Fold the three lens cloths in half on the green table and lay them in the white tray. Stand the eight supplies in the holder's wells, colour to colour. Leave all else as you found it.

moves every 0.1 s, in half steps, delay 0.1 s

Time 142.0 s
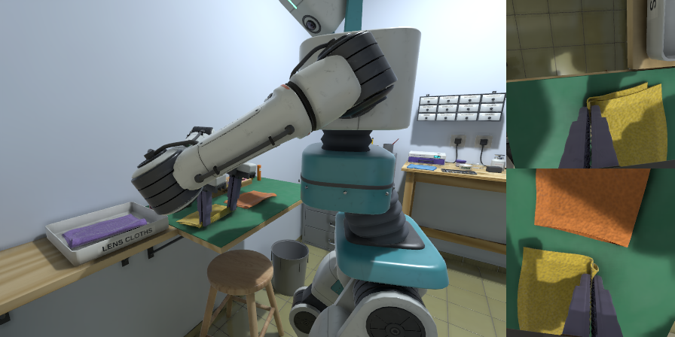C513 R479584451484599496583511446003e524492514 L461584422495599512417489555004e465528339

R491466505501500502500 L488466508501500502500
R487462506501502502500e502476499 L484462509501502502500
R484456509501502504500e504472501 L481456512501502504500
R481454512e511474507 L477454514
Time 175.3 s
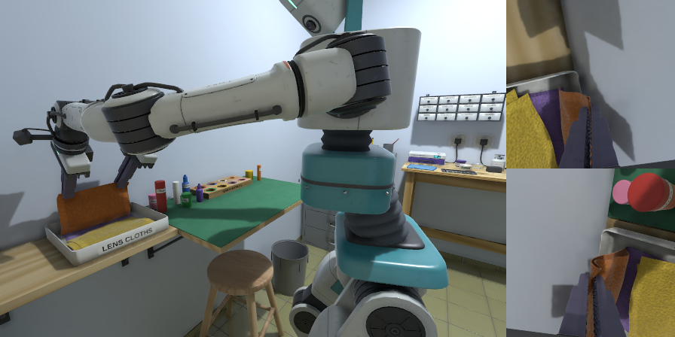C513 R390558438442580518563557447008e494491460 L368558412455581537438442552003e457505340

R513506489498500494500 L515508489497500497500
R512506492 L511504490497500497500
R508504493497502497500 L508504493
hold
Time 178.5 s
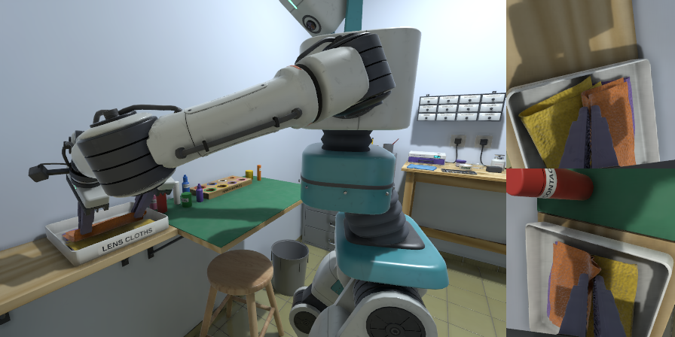C513 R408577423450585515567550445008e495494460 L386577397462587532433450555003e462515319

hold
R500500500501500502517 L502500499500500500522
hold
hold
hold
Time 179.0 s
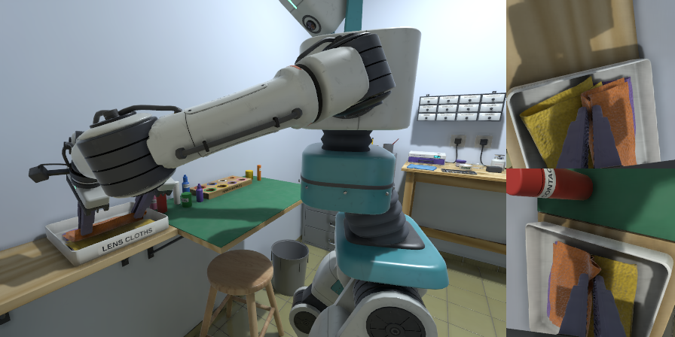C513 R408577423449585516566550445008e495494460 L386577397462587532433450555018e462515319

hold
hold
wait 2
R504500499497500499500 L501500497
R507500496497500497500 L505500496497500497500
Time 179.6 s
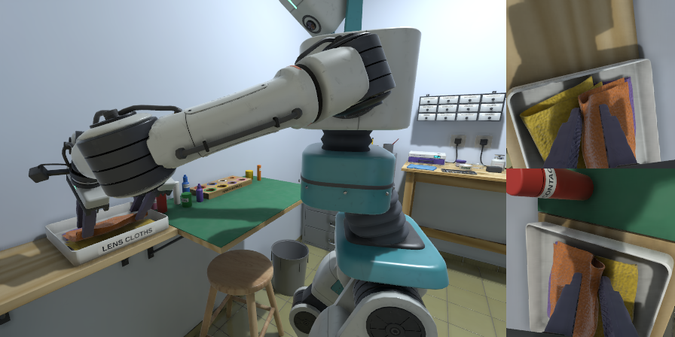C513 R408577423449585516566550445025e495494460 L387577397462587532433450555025e462515319

R510498493496500495500 L510500493496500495500
R513498487494498494500 L513498489494500494500
R515498487493498492500 L518498484493498492500e495486497
R517498488493498490500 L519498488493498490500
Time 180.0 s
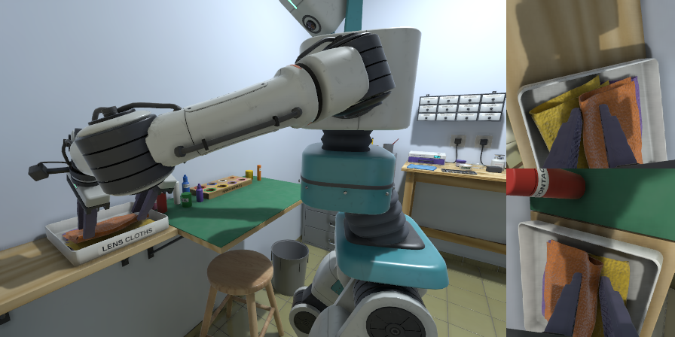C513 R411577421453588511569544443025e495494462 L390577395466590528431456557025e461513319

R519498488490500489500 L519496486493498490500
R519496488490498489500 L521494487490498489500
R516486491493498490500 L519484488491498490500
R513474494493498492500 L517476493493498490500
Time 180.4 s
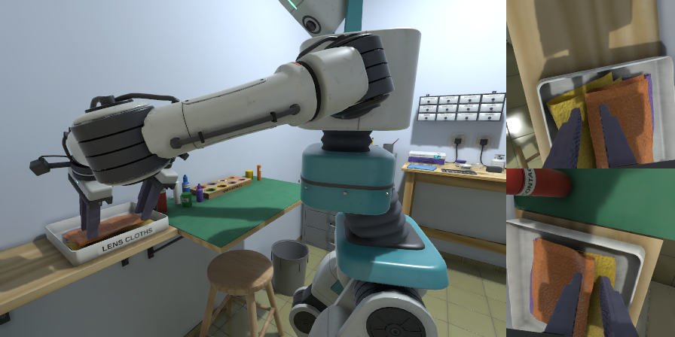C513 R415576419460592505573535441025e495493464 L394575392472594522427465559025e460510319

R510468497496498493500 L511468496496498493500
R508468499496498495500e501476508 L506466500497498497500e499490503
R504470501 L504470501497500497500e496484506
R503474501499500498500 L504476501e495482504
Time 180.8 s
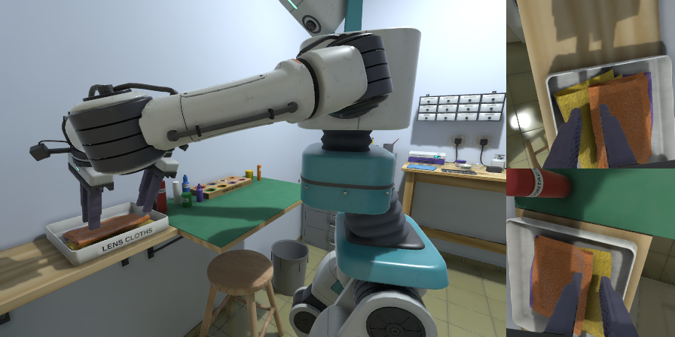C513 R417569418464593502575531441025e495490466 L396569391476595519425469558025e460508320

R503482501 L502482499499500498500
R501486502 L501488497499498498500
L500492500
hold
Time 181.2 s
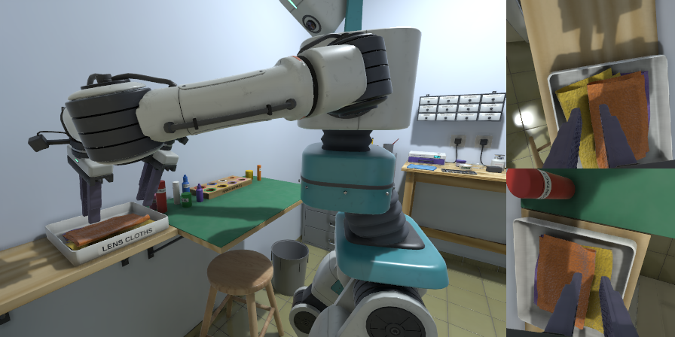C513 R417565418464593502575530441025e495487467 L396565391477596518424470558025e459505321

hold
hold
R504494505498504501517 L500496500
R507486510496508501500 L502488499
R512474517495514504500 L504478499497500499500
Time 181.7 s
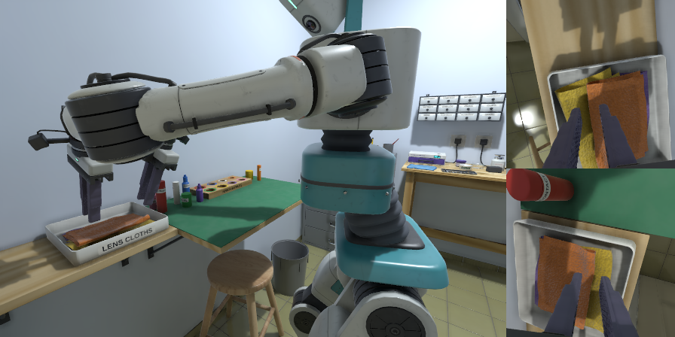C513 R418564420464593502573529439025e496486469 L396564391477596518424470558025e459505321

R517468522494518506500 L504472499497500497500
R520464529492524507500 L506466500
R523464533489526506500 L510466497497500497500
R526472534490526507500 L511468494497500497500
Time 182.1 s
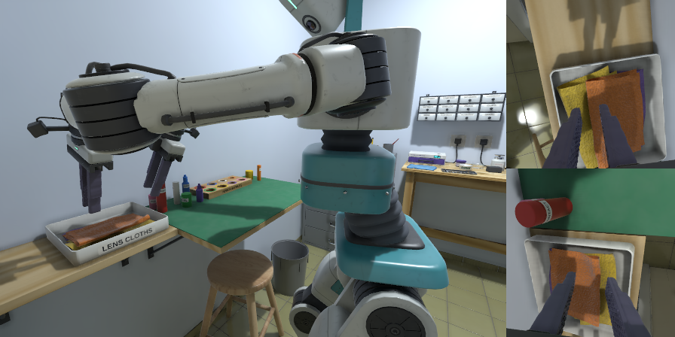C513 R421558425460592502562529427042e498482476 L397558391478596517424473559025e458503321

R524482534492528507500 L512470498497500497500
R524490536491528505500e517482532 L514476498496500495500
R522492537492528507500 L518478496496500495500
R523494539492528507500 L522478495497500497500
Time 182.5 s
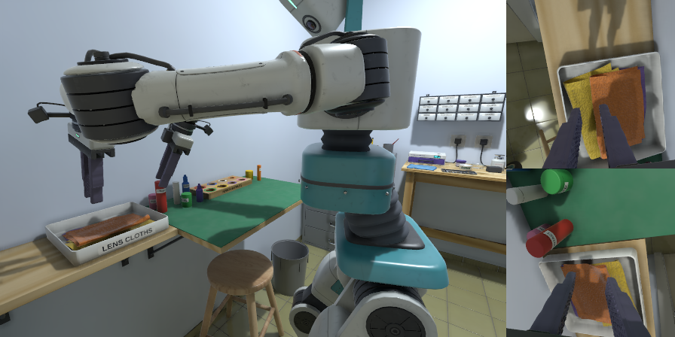C513 R427554432456590505544526414042e502477485 L400552390481597514423477559025e458500322

R522496543492526507500 L523480495497500497500
R521496546492526507500 L526482496496500495500
R519498546490528507500 L528482497496500495500
R517498545490528507500 L532482496496500495500
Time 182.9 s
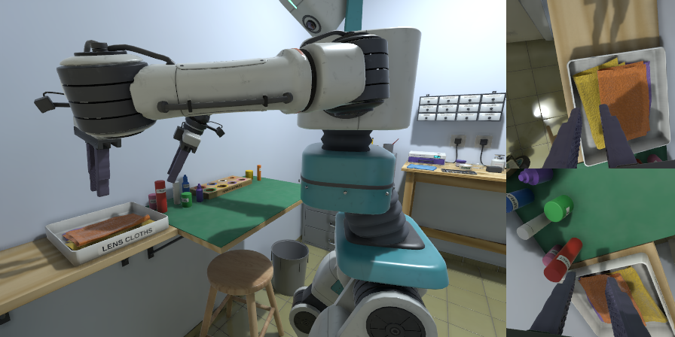C513 R431553442452587508524522405042e507476494 L406548389484598512423480560025e458498321

R517498545491528505500e522496529 L532482496496500495500
R515498546491526505500e521496525 L533484498496500495500
R510496545492526507500 L532488496496500495500
R508498546492528507500 L532488496496500495500
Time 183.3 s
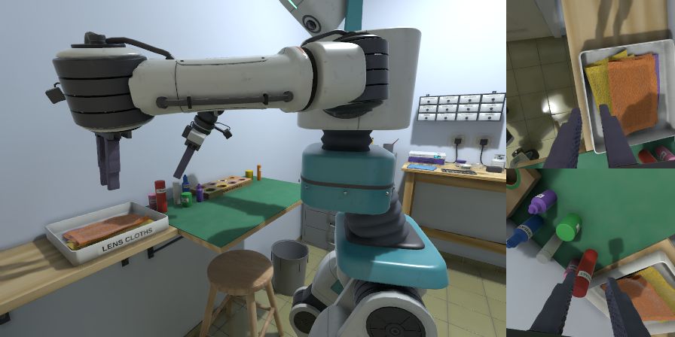C513 R435552452450586512503515401042e512476501 L413544389487599509422484560025e458496320

R505500542492528507500 L532488496498500494500
R502500539492526507500 L530490497496500495500
R498504539492526507500 L528492497496500495500
R486518542492524507500 L529494499496500495500e501490496
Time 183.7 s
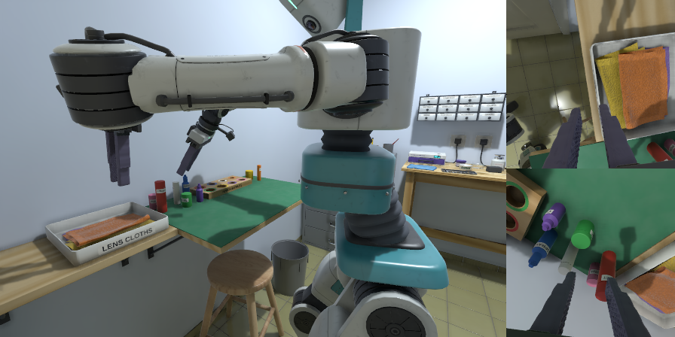C513 R435552461448584517482508402042e516477506 L420542388491599507421488561025e458495319

R479534545494522506500e502520506 L527494500
R474544544494520506500e496526501 L523496501497500497500
R472544538495516504500e496528501 L519496500
R480538530497512503500e495520497 L513498500499500496500
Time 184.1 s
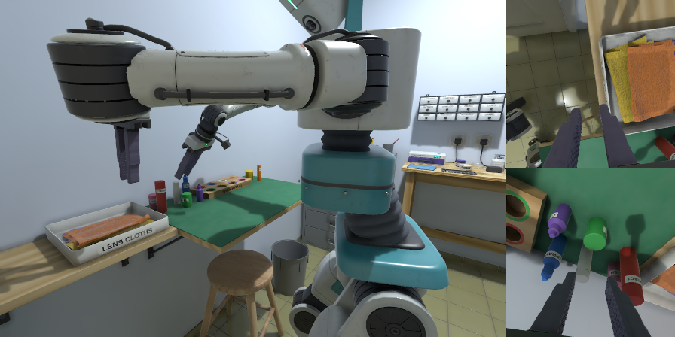C513 R430561471448582521465502406042e517484507 L426541388493600505421492561025e458493318

R485524519497508503500e497512499 L508500499
R492510509e497508499
Re500502500
L500500500
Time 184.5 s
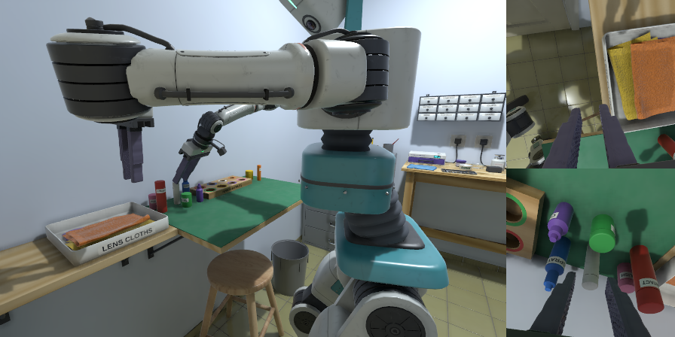C513 R428564474447582522461500408042e516485507 L427540388494600505421493561025e458493318

hold
hold
hold
R496504501
R492510502
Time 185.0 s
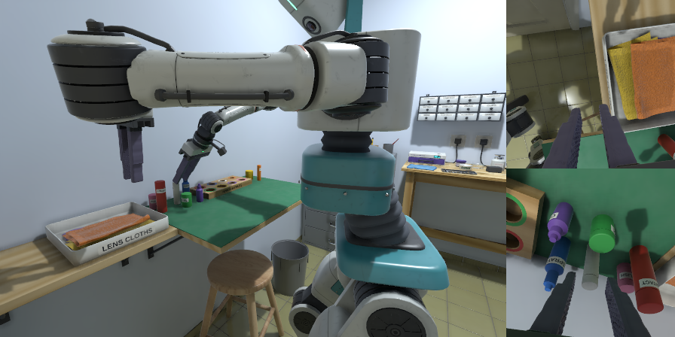C513 R428564474447582522461500408042e516485507 L427540388494600505421493561025e458494318

R489518504
R485524507
R482528508
R480530509
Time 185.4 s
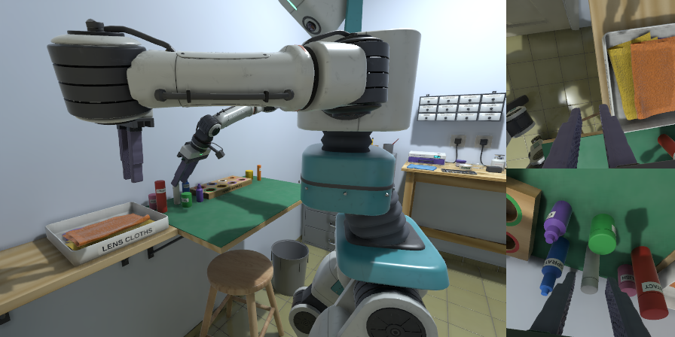C513 R426568475447582522461500408042e515488506 L427540388494600505421493561025e458494318

R483530507
R485524507
R489518506
R492510502
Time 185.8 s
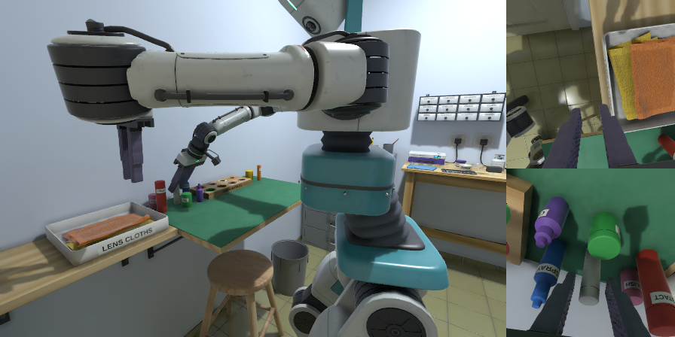C513 R421574477447582522461500408042e513492504 L427540388494600505421493561025e458494318

R496506501
hold
R500500500
hold
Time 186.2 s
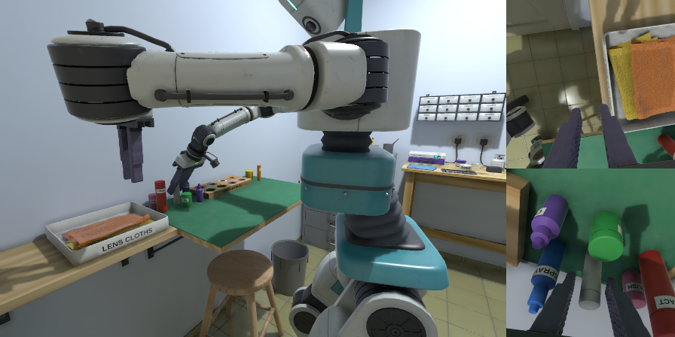C513 R421575477447582522461500408042e513493504 L427540388494600505421493561025e458494318

R500498500500500500496
hold
R500500500
hold
R500500500500500500496
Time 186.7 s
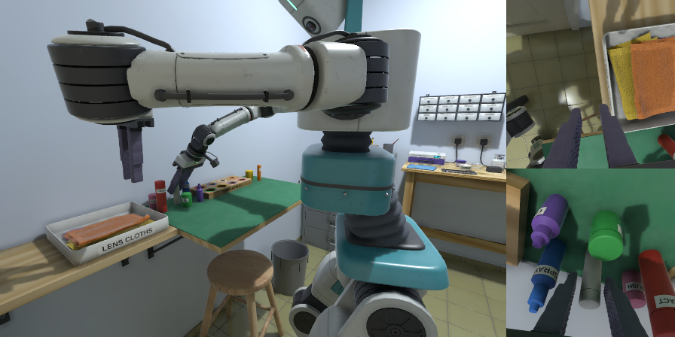C513 R421575477447582522461500408038e513493504 L427540388494600505421493561025e458494318

R500500500
R500500500500500500496
hold
R500500500500500500496
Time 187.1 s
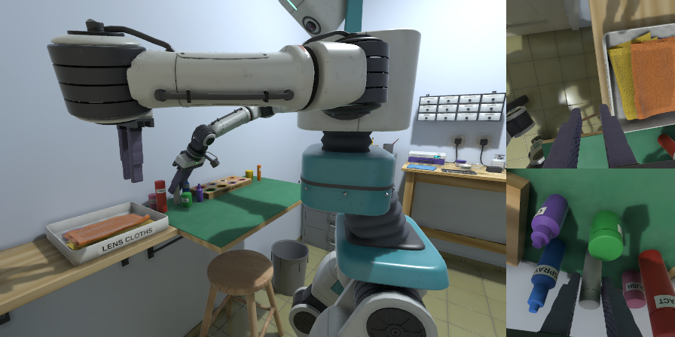C513 R421575477447582522461500408030e513493504 L427540388494600505421493561025e458494318

hold
R500500500500500500496
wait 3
R500490500500500500496
R500476500
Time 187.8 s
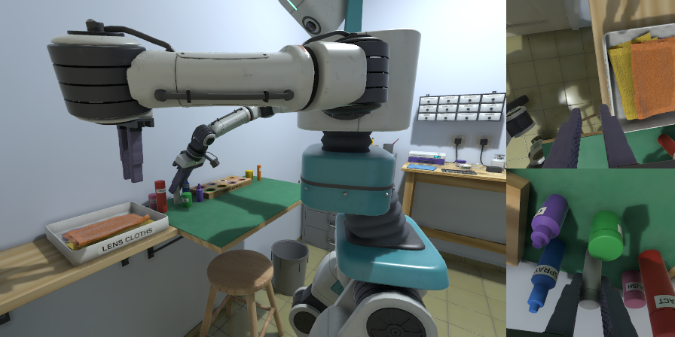C513 R421575477447582522461500408024e513493504 L427540388494600505421493561025e458494318

R500460500
R502450499e503466503
R503440501
R508434499500502500500
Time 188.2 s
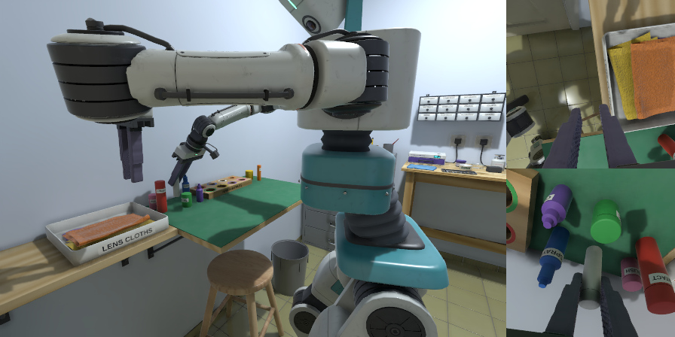C513 R421566477447582522461500408024e514488505 L427540388494600505421493561025e458493318

R527434504
R543436509500502500500
R548456526500504500500
R547480542
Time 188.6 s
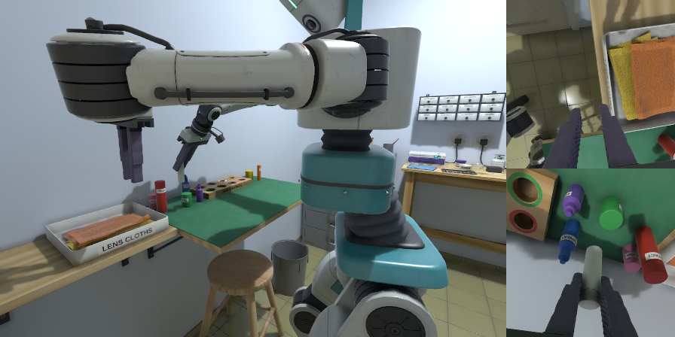C513 R429551480447582523460500409024e521480511 L427540388494600505421493561025e458493318

R549494560499506498500e552488538
R552498571499506498500
R552500576500506500500
R549504581502506499500
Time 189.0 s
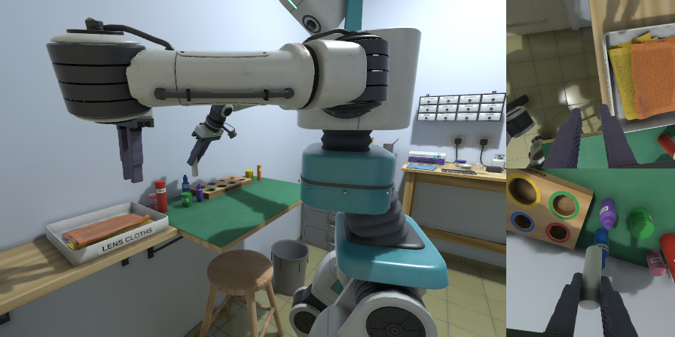C513 R440550494448582525456499410024e535479520 L427540388494600505421493561025e458493318

R547508588501506497500
R545508595500506500500e572506529
R540512598500506500500
R536514598500506500500
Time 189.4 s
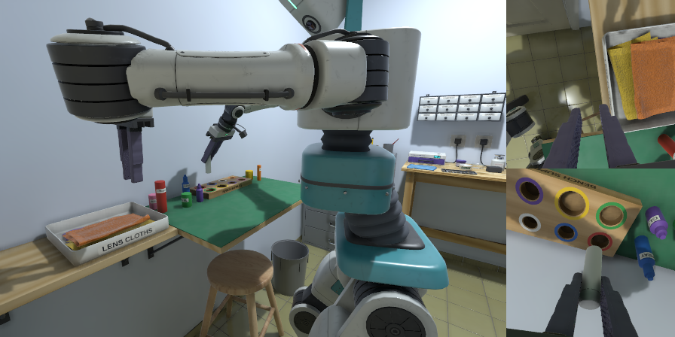C513 R448552512449582527453500412024e546481526 L427541388494600505421493561025e458494318

R534518592500508500500
R531518584502508499500
R525520572502506499500
R520526557500506500500
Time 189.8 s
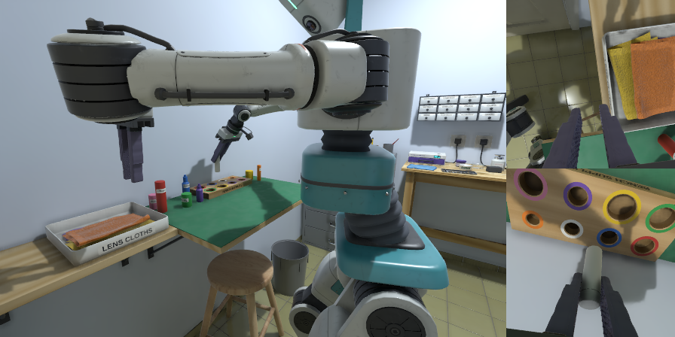C513 R456556533451582530448500414024e560485530 L427540388494600505421493561025e458494318

R516536543500506500500e513504502
R512542530
R505538515
R504530505
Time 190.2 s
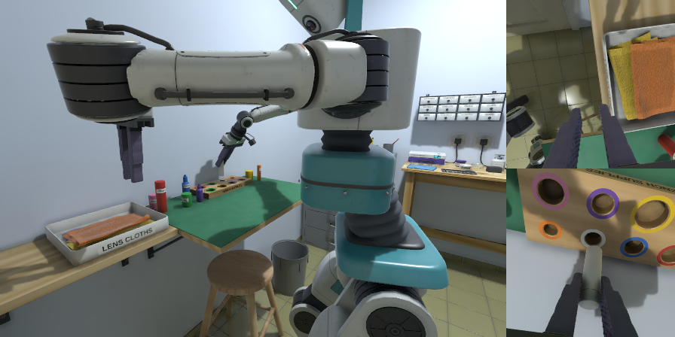C513 R458563540452582531446500416024e562486530 L427540388494600505421493561025e458493318

R500518500
R499512498
hold
hold
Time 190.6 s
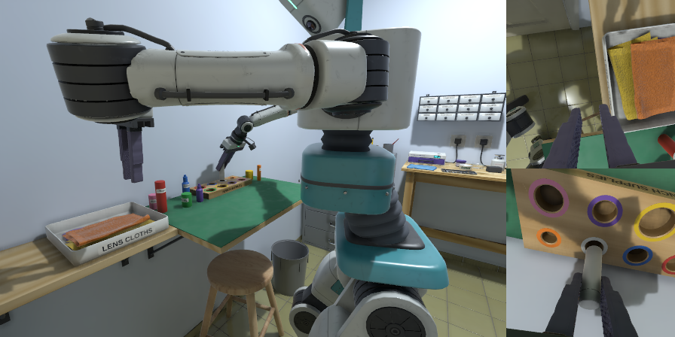C513 R458567540452582531446500416024e561488530 L427540388494600505421493561025e458493318

hold
R500500500
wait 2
R502502499
R502504499
R502508499
R502510499
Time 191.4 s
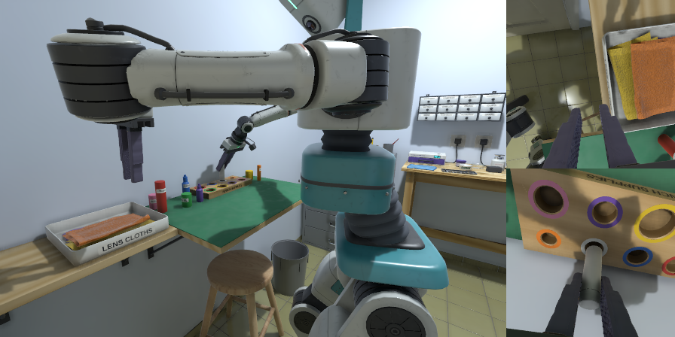C513 R459568540452582531446500416024e561488530 L427540388494600505421493561025e458493318

R500512500
R499514498
R499516498
R500516500
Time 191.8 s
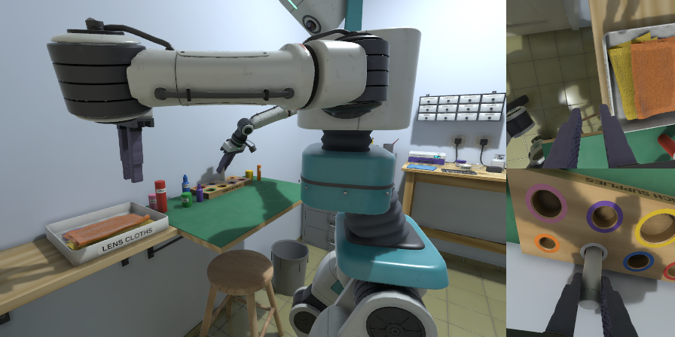C513 R459570540452582531446500416024e561489530 L427540388494600505421493561025e458493318

R501514502
R501512502
R500508500
hold
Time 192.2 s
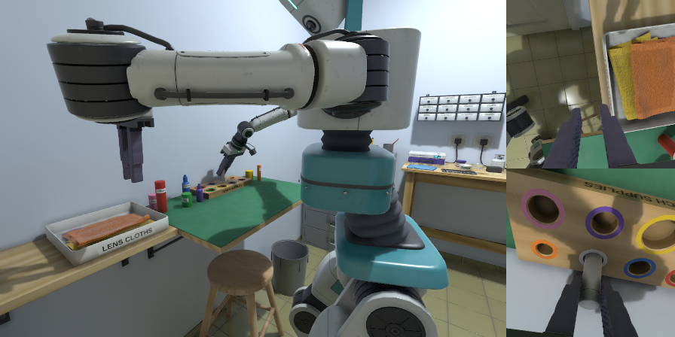C513 R459574540452582531446500416024e560490530 L427540388494600505421493561025e458493318

hold
R500502500500500500515
hold
hold
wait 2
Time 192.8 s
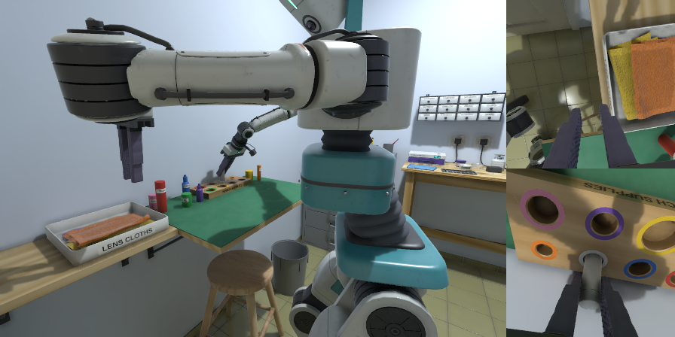C513 R459574540452582531446500416032e560490530 L427540388494600505421493561025e458493318

hold
hold
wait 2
R503490497
R506480494
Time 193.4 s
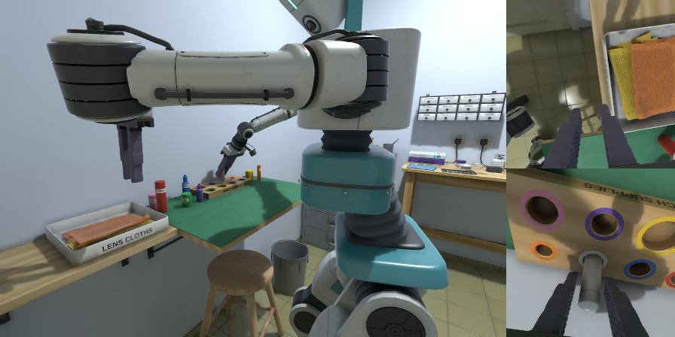C513 R459574540452582531446500416039e560490530 L427540388494600505421493561025e458493318

R514468491
R519460488
R524458484
R530460482
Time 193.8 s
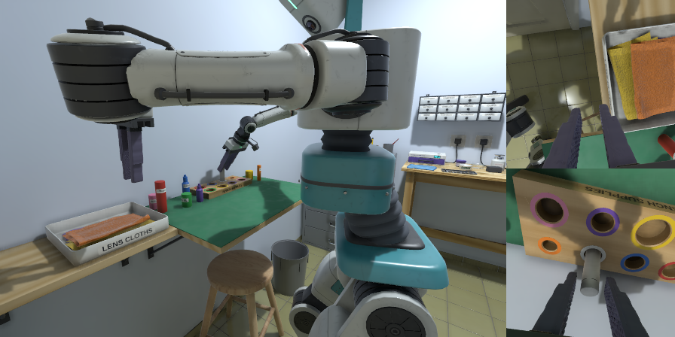C513 R462566538452582531446500416039e564489530 L427540388494600505421493561025e458493318

R539470485500504500500
R550478492500508500500
R569484505500510500500
R583486517499510498500
